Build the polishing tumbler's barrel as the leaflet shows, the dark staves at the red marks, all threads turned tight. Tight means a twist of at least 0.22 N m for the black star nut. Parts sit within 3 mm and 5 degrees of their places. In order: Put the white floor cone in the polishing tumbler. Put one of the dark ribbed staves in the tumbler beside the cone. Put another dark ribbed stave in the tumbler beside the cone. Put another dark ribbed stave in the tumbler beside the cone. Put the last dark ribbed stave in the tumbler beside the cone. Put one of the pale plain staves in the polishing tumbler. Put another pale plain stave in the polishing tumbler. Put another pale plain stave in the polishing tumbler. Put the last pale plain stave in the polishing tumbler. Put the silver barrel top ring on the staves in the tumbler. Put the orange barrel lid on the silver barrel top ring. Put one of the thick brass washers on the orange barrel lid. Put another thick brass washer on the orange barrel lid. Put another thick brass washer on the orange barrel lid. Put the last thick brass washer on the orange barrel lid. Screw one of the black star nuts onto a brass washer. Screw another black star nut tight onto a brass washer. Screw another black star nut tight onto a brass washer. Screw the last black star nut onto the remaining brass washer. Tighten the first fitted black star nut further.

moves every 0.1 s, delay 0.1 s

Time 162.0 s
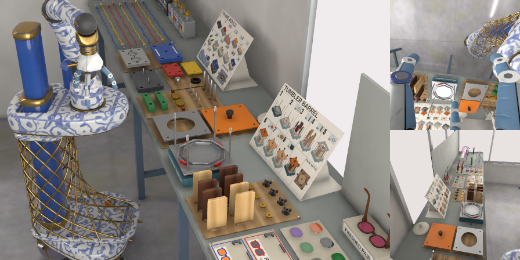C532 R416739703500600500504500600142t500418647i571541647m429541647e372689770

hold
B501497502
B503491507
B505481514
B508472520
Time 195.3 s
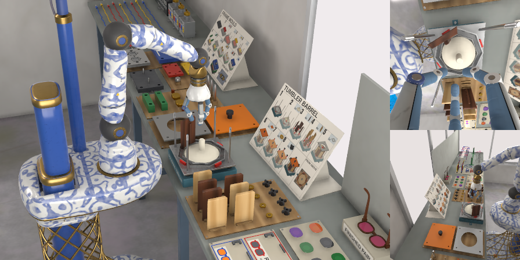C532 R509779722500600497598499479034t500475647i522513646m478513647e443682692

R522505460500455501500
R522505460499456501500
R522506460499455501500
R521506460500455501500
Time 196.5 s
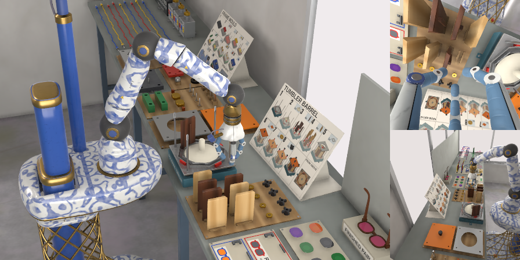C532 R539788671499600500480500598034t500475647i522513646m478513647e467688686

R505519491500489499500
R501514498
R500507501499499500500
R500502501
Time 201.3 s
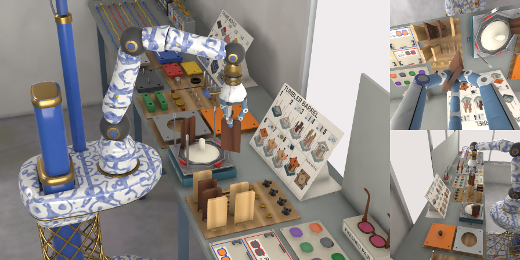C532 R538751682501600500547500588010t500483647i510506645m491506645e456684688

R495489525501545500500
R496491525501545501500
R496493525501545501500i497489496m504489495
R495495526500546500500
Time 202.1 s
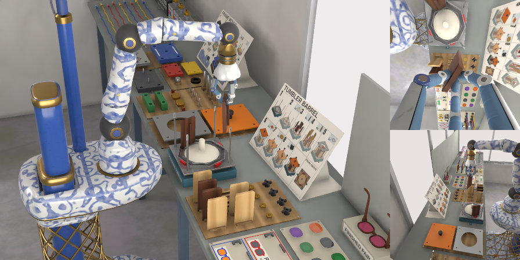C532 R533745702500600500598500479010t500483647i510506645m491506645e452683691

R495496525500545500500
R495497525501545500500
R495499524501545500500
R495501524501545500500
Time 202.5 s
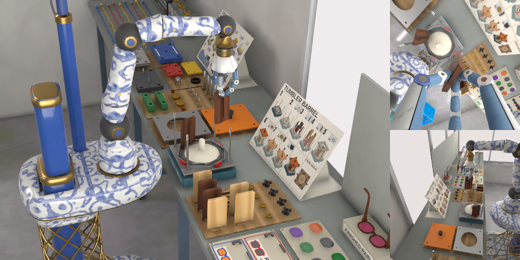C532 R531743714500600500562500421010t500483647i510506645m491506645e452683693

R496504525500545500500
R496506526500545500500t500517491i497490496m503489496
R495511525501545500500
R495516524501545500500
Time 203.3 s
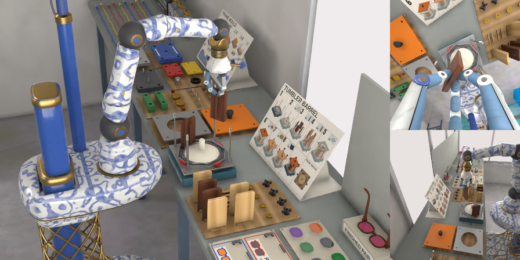C532 R526757735500600500437500423010t500484647i510506645m491506645e454684699

R499550502500507500500
R500540500
R499527500
R499515500
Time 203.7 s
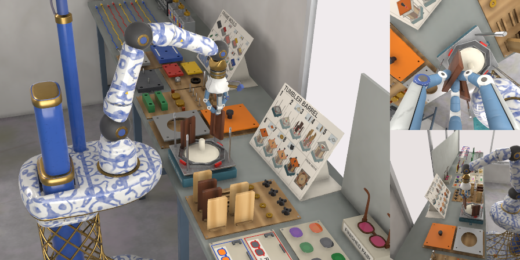C532 R526779737499600500426499433010t500484647i510506645m491506645e459686703

R500507500
hold
hold
hold
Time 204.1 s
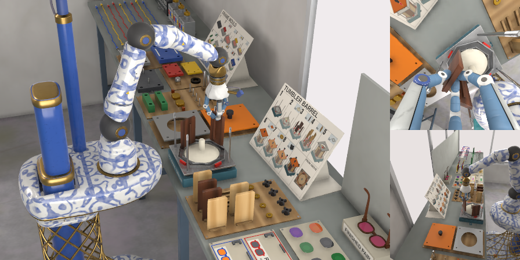C532 R525783737500600500426500432010t500484647i510506645m491506645e460687703

hold
R499502499501501499500
R499505499502502498500
R500506500502502497500
R500508500502502498500
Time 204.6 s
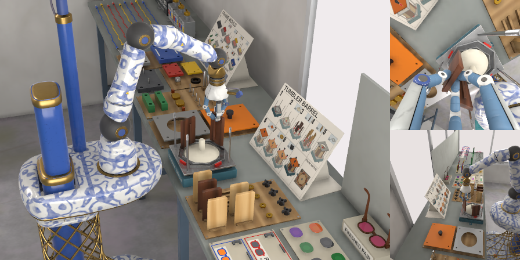C532 R525784737501600502425502434010t500484647i510506645m491506645e459686703

R499508500501501499500
R500508499
R500507500
R500506500
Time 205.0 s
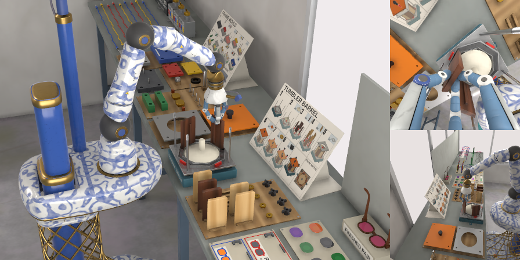C532 R525788737503600503424504435010t500484647i510506645m491506645e460687703

R500503500
R500501500
hold
hold
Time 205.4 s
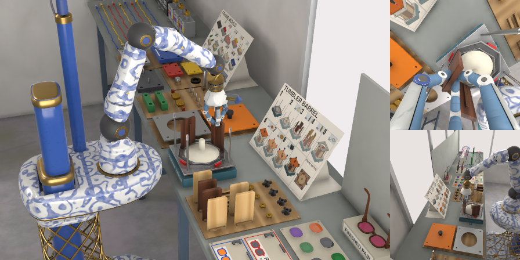C532 R525790737503600503424504435010t500484647i510506645m491506645e461687703

hold
Rt500509496i498495498m502495498
Rt500499500i499500500m501500500
Ri501500500m499500500
Rt500499500i502501500m498501500
Rt500499500i503501500m497501500
Rt500498499i503501500m497501500
Rt500496499i506503501m493503501
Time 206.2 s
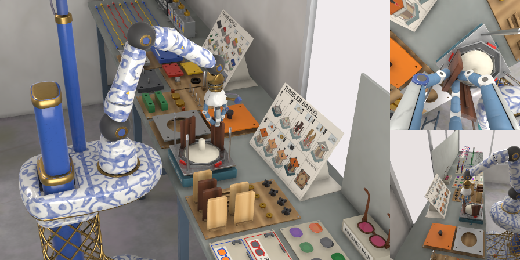C532 R525790737503600503424504435015t500481647i511507645m490508645e460687703

Ri506503501
Rt500499500m494502501
hold
hold
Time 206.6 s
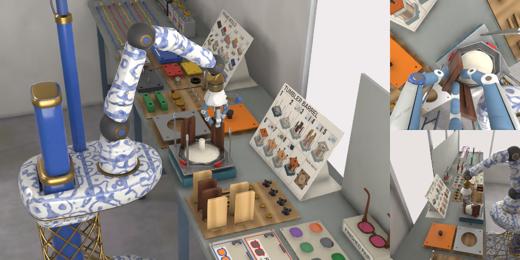C532 R525790737503600503424504435026t500477646i517510646m483510646e460687703

hold
R500494500t500497500i504502500m497502500
R500487499500499500500
R499477497500496500500
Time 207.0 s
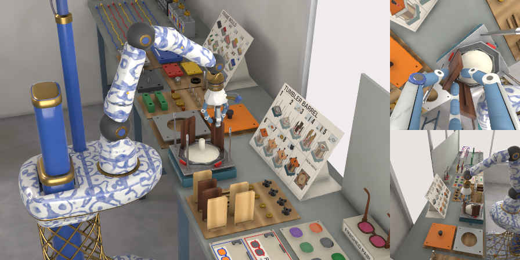C532 R525788737503600503424504435030t500477647i520511646m480511646e460687703

R499471494500491500500
R498477486499477499500
R498488477498464499500
R497497474498458500500
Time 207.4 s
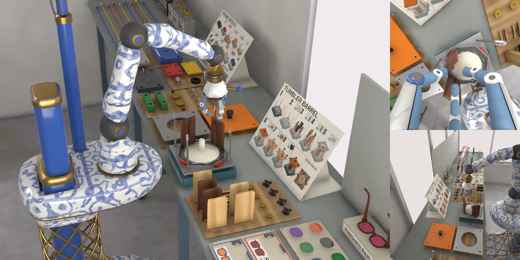C532 R525778733504600503444505417034t500475647i522513646m479512646e455685699

R496502473498456500500
R496504472498455499500
R496504472498455499500
R497504472498455499500
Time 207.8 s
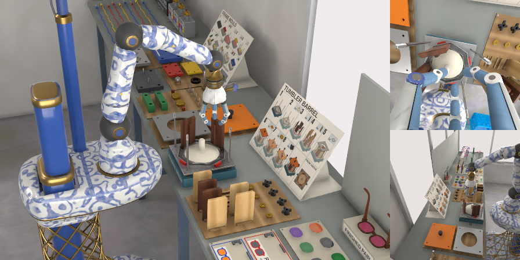C532 R523779720503600503508502400034t500475647i522513646m479512646e452683695

R497503472498455500500
R496504472498455500500
R496504473499456500500
R496503473499455500500
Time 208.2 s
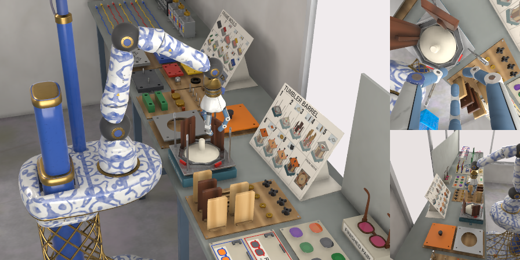C532 R522781708502600502569500428034t500475647i522513646m479512646e449683692

R497503473498455499500
R497504473498456499500
R496504472498455500500
R496504472498455500500
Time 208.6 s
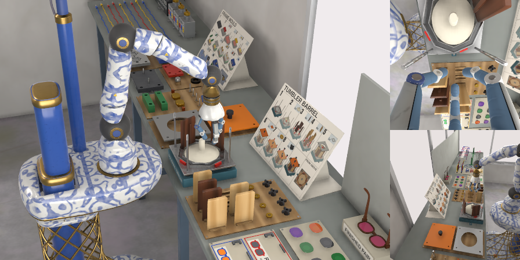C532 R521782696502600502599498488034t500475647i522513646m479512646e448683690

R496504473499455500500
R496504473499455500500
R497504473498455500500
R497504472498455500500
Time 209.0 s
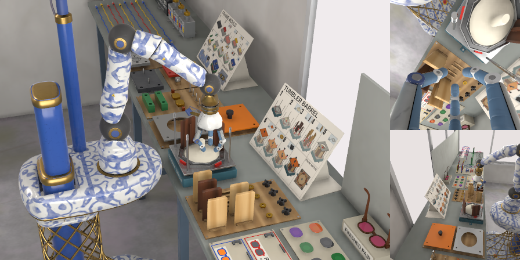C532 R520784683501600502584498554034t500475647i522513646m479512646e448682688

R496503473499456500500
R496503473499456500500
R496504472499455500500
R496506473499456501500
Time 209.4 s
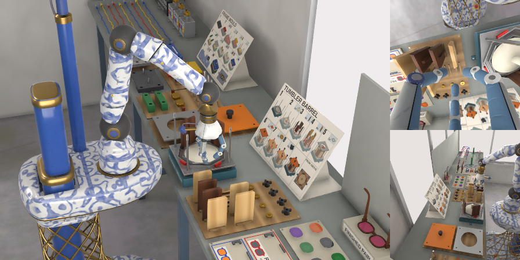C532 R518786671501600501531499595034t500475647i522513646m479512646e449683686

R497508474499457500500
R497514479499465500500
R498519485499475500500
R499517492499486500500
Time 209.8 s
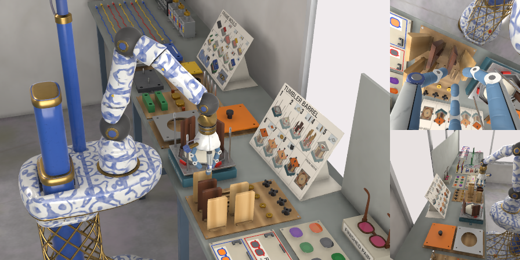C532 R517791661500600501475499597034t500475647i522513646m479512646e453683684

R500513497499495500500
R500507500
R500503501
hold
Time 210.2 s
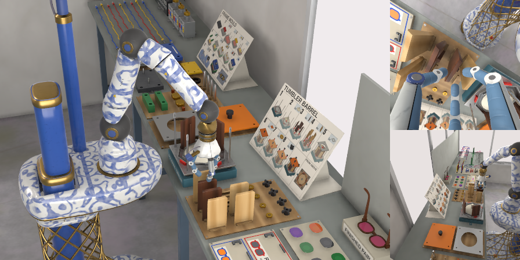C532 R517796660500600500466500594034t500475647i522513646m479512646e457684684

hold
hold
R500503500500499500500
R500508500
R500513500
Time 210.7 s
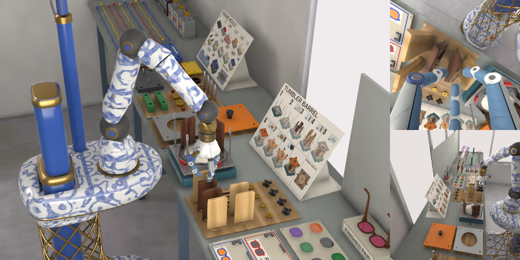C532 R517797660500600500466500594034t500475647i522513646m479512646e457685684

R500516500
R500514500
R500509500
R500504500
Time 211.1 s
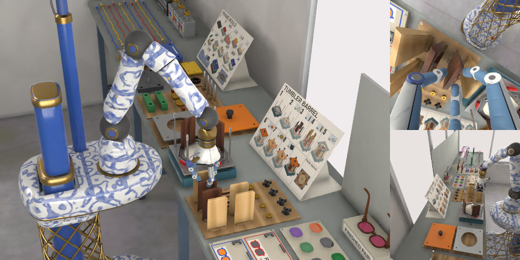C532 R517803660500600500466500594034t500475647i522513646m479512646e462686683

hold
R499500500
Rt500503500i499499500m502499500
R500500500t500505500i497498500m504498500
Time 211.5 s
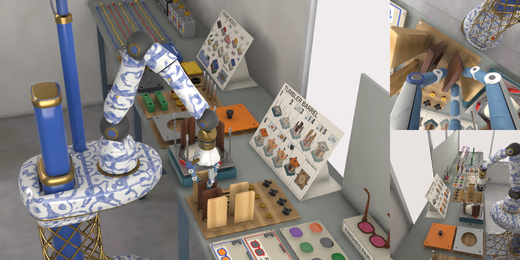C532 R517804660500600500466500594034t500475647i522513646m479512646e462686683

Rt500505500
Rt500505500i497498500m504498500
Rt500505500i497498500m504498500
R500500500t500505500i497498500m504497500
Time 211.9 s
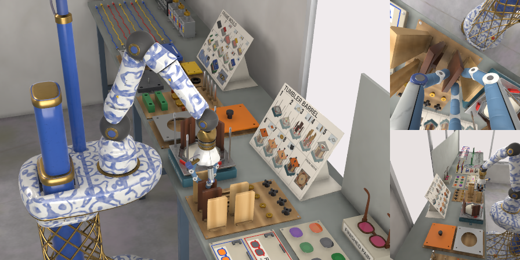C532 R517804660500600500466500594025t500481647i519511646m482511646e462686683

Rt500505500i496498500m504497500
Rt500500499m500499500
Rt500499499i496498500
Ri496497500
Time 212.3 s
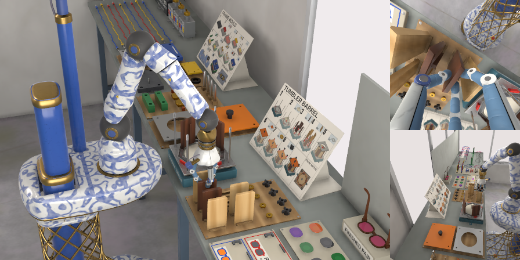C532 R517804660500600500466500594019t500484647i516510647m485509647e462686683

Ri496497500
Ri496497500
Rt500503499i497498498m504498498
Rt500508497i492495495m510494495
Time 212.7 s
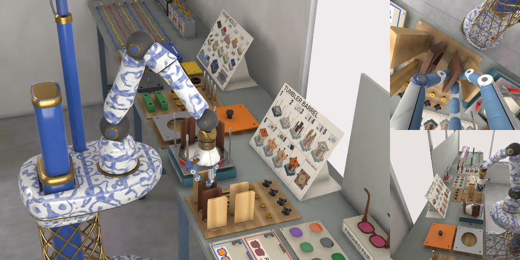C532 R517804660500600500466500594018t500482647i513508647m485509647e462686683

Rt500513494i487492491m515491492
Rt500513494i488491492
Rt500514493i490491493m510492494
hold
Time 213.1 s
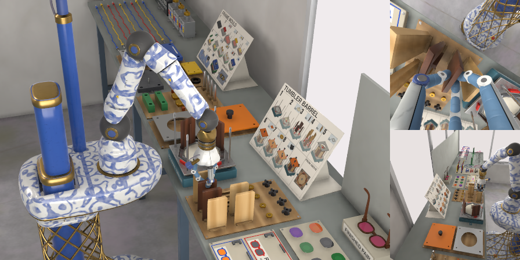C532 R517804660500600500466500594010t500483646i509507645m490507644e462686683

Ri491490493m509491494
hold
hold
R500494500
R500486500i492489493m509490494
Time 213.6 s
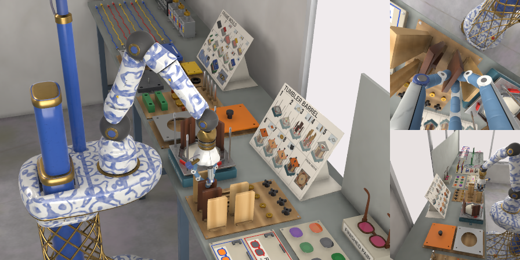C532 R517804660500600500466500594010t500484646i509507645m490507645e462686683

R500474500
R500462500
R500450501500501500500
R498443504500502500500i492489494m507490494
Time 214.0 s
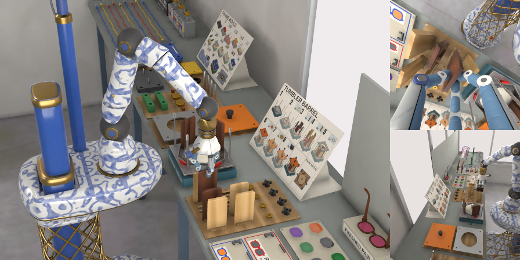C532 R517790660500600500466500594010t500483646i509506645m490507645e455684684

R496442510500506500500
R494443517501511500500
R491447528501518501500
R488454536500523501500i494488494
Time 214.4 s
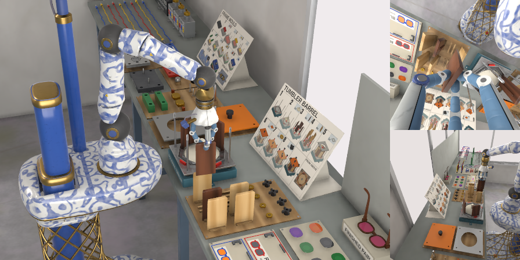C532 R515765666501600500479500598010t500483646i509506645m490506645e440682686

R486462544500528501500
R484469549501532501500
R483475554501534500500m506490495
R482482555501535500500
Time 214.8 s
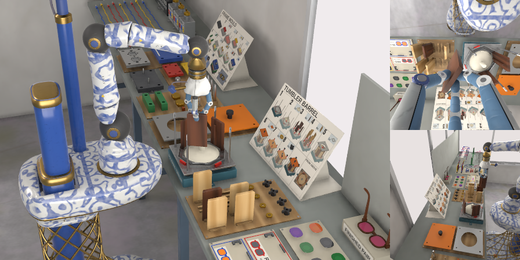C532 R506747688501600499529501596010t500483646i509506645m490506645e425682687

R482493554502534501500
R483505550502532501500
R487525539501525501500i495489495m505489495
R492543526501516501500
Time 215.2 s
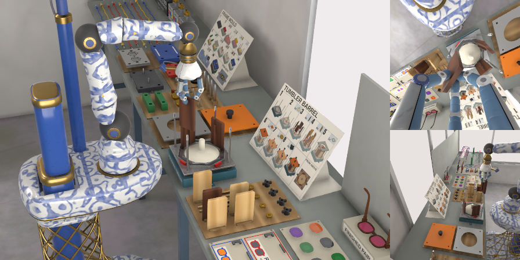C532 R499748707501600499566500575010t500483646i509506645m490506645e420683688

R497554513502508500500
R499558505501503500500
R499553501
R500543500501500500500
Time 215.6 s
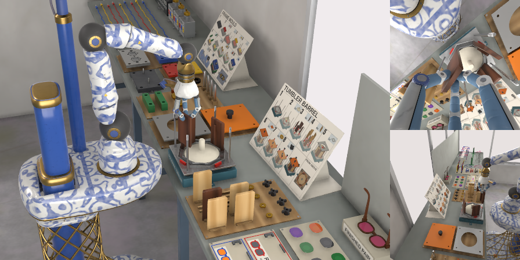C532 R497771712500600499574501567010t500483646i509505645m490506645e423682689

R499530500t500515492i496489495m504489495
R499517500
R500507500
R500503500
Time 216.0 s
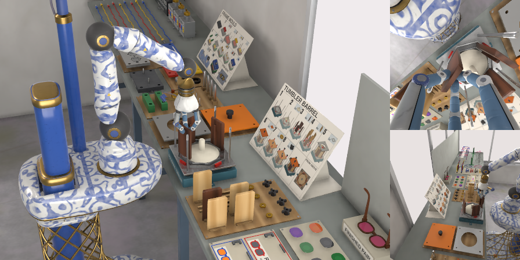C532 R497783712500600500574500568010t500483646i509505645m490505645e429682690

hold
hold
hold
R501502500
R501505501
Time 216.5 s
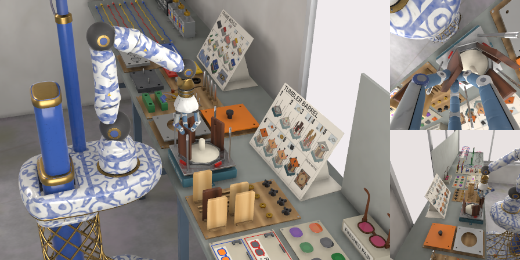C532 R497784712500600500574500568010t500482646i509505645m490505645e430682690

R502507502499501499500
R501508501
R500508501
R500508500
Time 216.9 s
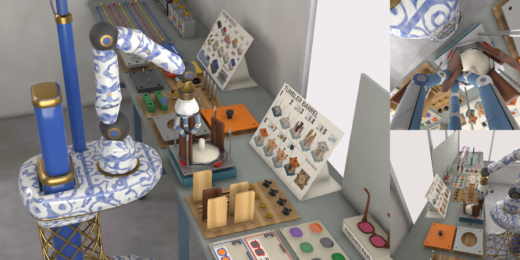C532 R498787713501600499574500567010t500482646i509505645m490505645e432682690

R500507500
R500506500
Rt500516492i496490496m503490496
R500501500
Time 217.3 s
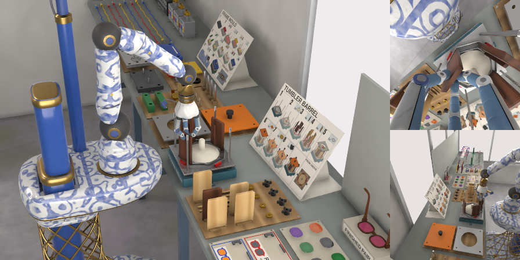C532 R498790713501600499574500567010t500483646i509505645m490505645e434682690

hold
hold
R500500500
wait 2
Rt500509496i498495498m502495498
Rt500501500i499500500m501500500
Rt500499500i501500500m499500500
Rt500498500i502500500m498500500
Ri503501500m497501500
Rt500498499i503501500m497501500
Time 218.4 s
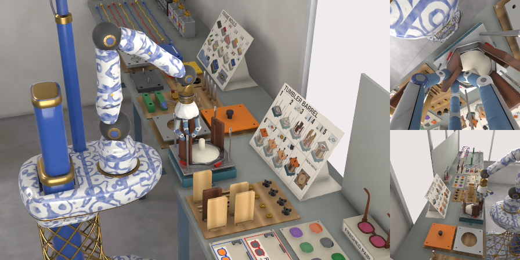C532 R498790713501600499574500567013t500480647i509506645m489506645e434682690

Rt500497499i504502500m496502500
Ri503501500m498501500
Rt500499501i505503501m496502501
Rt500501500i505503501m496502501
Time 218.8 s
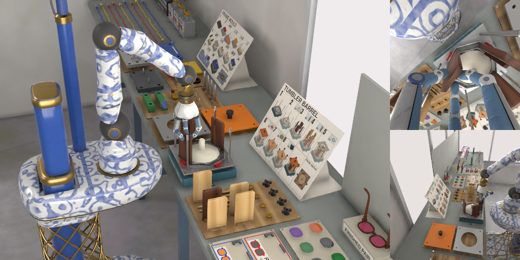C532 R498790713501600499574500567021t500477646i513508645m485508645e434682690

Rt500501500i505502501m496502501
Rt500501500m498502501
Ri502501501
hold
